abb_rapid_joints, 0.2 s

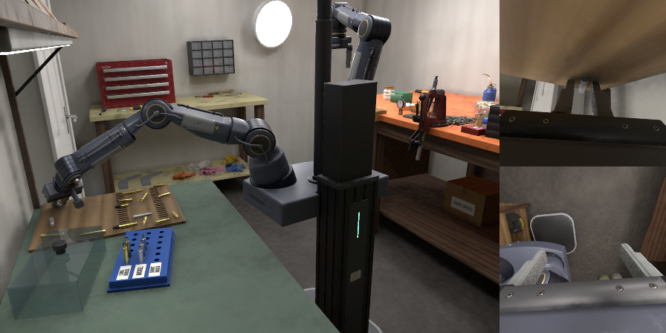R joints 51 -13 38 80 -12 105 -17, 302 -347 408, 0 0 -100, 0 -100 0, 110. L joints 67 54 -22 46 69 54 85, 362 827 25, 69 21 -69, -28 96 0, 24. Torso joints 528. Base. Camera -1065 839 547, 84 -45 -31, -48 -87 -4
T_ROB_R: MoveAbsJ [50.6,-12.5,38.1,79.6,-12.3,105.4,-16.7], vmax, fine, tool0;
T_ROB_R: g_MoveTo 110.0;
T_ROB_L: MoveAbsJ [66.8,53.6,-22.2,45.8,68.7,54.4,85.3], vmax, fine, tool0;
T_ROB_L: g_MoveTo 24.2;
Set_torso [527.9];
Set_base [0.0,0.0,0.0];

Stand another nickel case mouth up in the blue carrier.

T_ROB_R: MoveAbsJ [50.6,-12.5,38.1,79.6,-12.3,105.5,-16.6], vmax, fine, tool0;
T_ROB_L: MoveAbsJ [66.8,53.8,-22.3,45.5,68.6,54.5,85.5], vmax, fine, tool0;
T_ROB_L: g_MoveTo 2.2;
